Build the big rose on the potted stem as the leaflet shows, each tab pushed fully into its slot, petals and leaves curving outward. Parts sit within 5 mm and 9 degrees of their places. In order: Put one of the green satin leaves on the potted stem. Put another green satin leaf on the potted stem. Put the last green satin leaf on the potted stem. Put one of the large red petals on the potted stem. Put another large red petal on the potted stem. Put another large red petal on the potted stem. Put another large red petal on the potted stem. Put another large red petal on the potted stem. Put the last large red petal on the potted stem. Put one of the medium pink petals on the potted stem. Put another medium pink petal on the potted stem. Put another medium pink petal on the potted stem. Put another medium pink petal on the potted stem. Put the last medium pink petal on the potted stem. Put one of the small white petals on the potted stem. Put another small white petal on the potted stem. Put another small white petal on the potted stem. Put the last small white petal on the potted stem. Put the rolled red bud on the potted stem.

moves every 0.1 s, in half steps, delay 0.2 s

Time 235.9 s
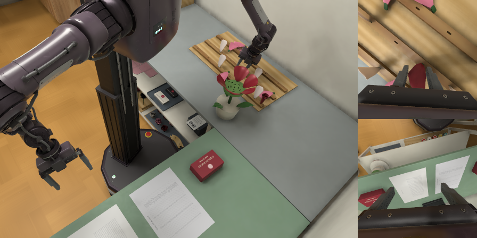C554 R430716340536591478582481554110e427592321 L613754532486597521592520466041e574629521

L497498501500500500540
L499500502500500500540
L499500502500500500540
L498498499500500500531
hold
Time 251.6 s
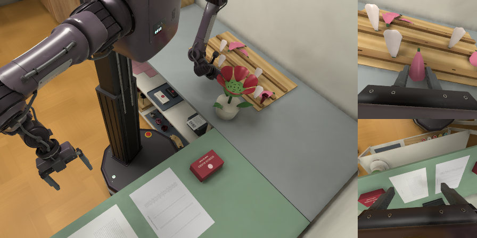C554 R430716340536591478582481554110e427592321 L584754518566557549566489425038e555646529

L497494501497500501500
L485472498484502504505
L473446496468504507500
L476418493457504510500
L490400485453502509500
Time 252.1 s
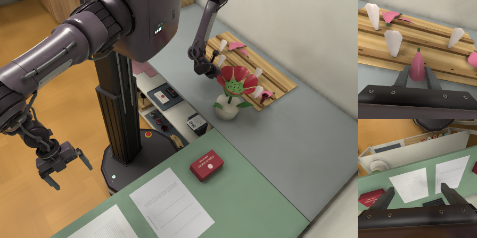C554 R430716339536591478582481554110e427592321 L583752517565561545565486426038e556643532

L515396470453504509500
L538402455456506509505
L550412441458508508500
L555418433460510509500
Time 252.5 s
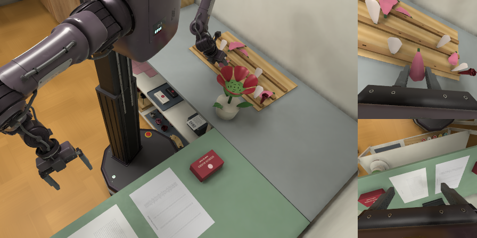C554 R430716340536591478582481555110e427592321 L581731514560577521565467432036e556615547

L555420430461510515500
L550418427464508518500e457434514
L536416426466508522500e458452513
L522414423469506526500
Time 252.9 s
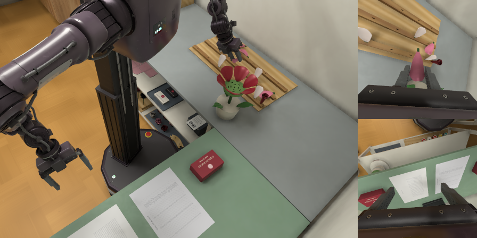C554 R430716340536591478582481554110e427592321 L593713499554584492564453440035e551591551

L501422415472500532500
L483434407472496539500
L466462399475492546500
L453492394477488551500
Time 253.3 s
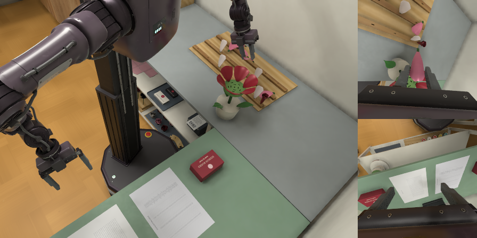C554 R430716340536591478582481554110e427592321 L598695481536588470572453449035e544585553

L448524398479484555500
L449546412485484554500
L457552438491486543500
L468544460496488530500
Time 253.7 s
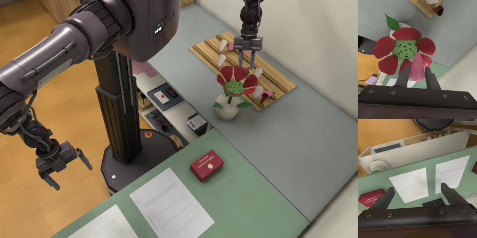C554 R430716340536591478582481554110e427592321 L588692458505590457590477463035e555598549

L480524483500494516500
L492506498
hold
hold
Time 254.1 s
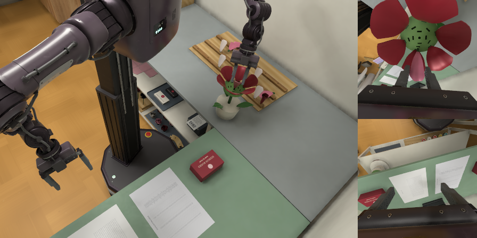C554 R430716340536591478582481554110e426592321 L581702448486587453596500472035e562609543

L503502499501488494500
L505504496503476490500
L501502498504482493500
hold
